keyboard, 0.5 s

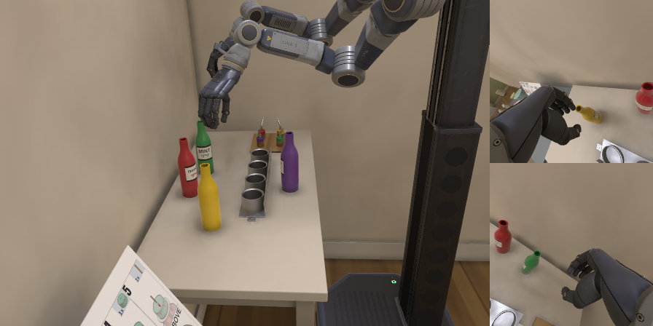R -98 347 1405, 1 100 0, -100 1 10, 31, tips 15 25 123, 21 70 125, 4 72 125, -12 73 122, -28 75 109. L -101 371 1028, 1 100 0, 77 -1 64, 31, tips 15 -25 124, 21 -70 125, 4 -72 125, -12 -73 122, -27 -75 109. Base. Camera 675, -3 44 90, 100 7 0

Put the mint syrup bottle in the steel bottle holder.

R> a70 f60 s70 z6 L> a37 f48 s48 q13 z5
